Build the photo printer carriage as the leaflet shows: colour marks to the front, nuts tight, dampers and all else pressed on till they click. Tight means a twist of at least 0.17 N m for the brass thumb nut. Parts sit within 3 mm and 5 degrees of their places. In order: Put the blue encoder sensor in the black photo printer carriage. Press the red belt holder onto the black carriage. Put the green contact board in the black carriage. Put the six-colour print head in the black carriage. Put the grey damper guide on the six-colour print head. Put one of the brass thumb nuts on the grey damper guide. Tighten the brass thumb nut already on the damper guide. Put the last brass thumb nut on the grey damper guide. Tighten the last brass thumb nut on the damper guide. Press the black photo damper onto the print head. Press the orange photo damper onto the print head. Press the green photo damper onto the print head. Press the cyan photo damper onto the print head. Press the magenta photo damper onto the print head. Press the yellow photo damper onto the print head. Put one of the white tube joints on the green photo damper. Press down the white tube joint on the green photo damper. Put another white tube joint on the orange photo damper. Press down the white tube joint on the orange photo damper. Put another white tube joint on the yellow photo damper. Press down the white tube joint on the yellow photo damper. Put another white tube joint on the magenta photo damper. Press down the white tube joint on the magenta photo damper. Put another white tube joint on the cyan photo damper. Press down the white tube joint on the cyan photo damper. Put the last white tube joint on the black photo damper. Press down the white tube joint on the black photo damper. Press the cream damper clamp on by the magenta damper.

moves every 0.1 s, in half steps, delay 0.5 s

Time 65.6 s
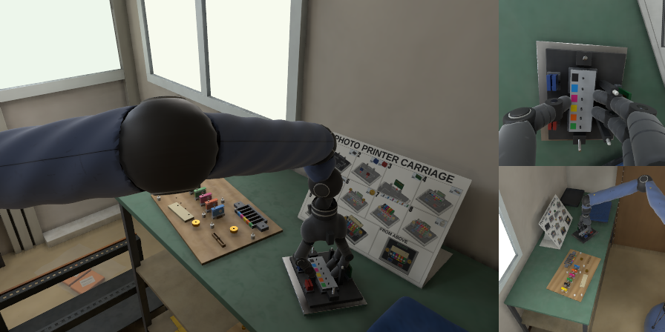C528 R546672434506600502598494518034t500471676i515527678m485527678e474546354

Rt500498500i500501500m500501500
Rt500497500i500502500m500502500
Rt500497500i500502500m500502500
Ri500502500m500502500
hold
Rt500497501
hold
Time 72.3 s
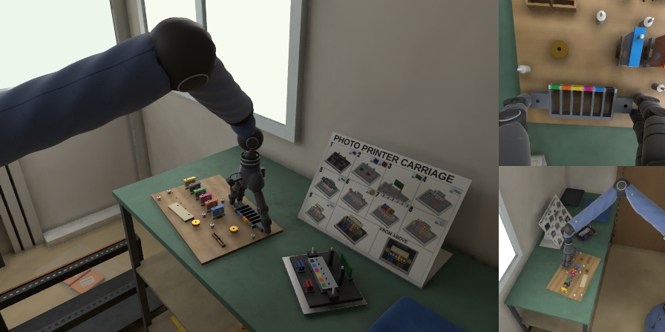C528 R499674503499600500446499584152t500405675i515594676m485594677e469530412

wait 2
R500476494
R506452488500502500500
R521438467500506500500
R536438445500510502500
R550444423502514502500
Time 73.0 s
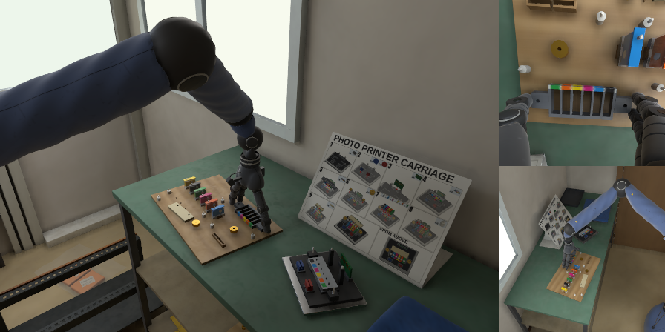C528 R499674503500600500446500584152t500406675i515593677m485593677e469530412

R563454408500516500500
R567464398500516500500
R569472398500516500500
R571480396498516500500
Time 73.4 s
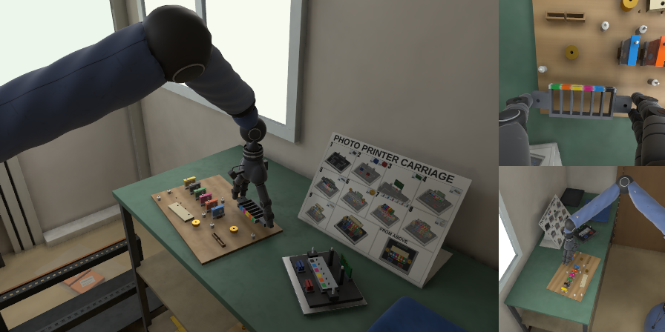C528 R502665498500600500449500586152t500406675i515593677m485593677e468525407

R569486396498516500500
R569490396500516500500
R569494396500516500500
R561502406498514498500
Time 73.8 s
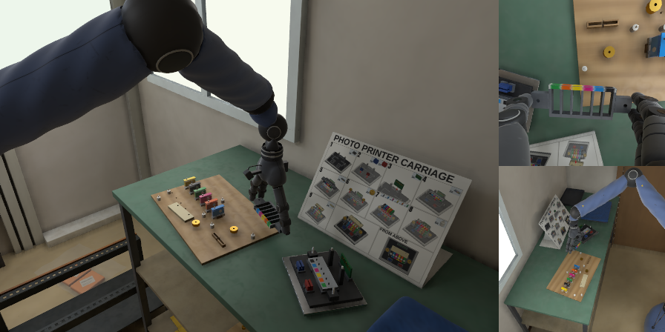C528 R516656477499600501460499591152t500406675i515593677m485593677e466518393

R554508418498512498500
R546512431498510500500
R538518445498510500500
R521526465
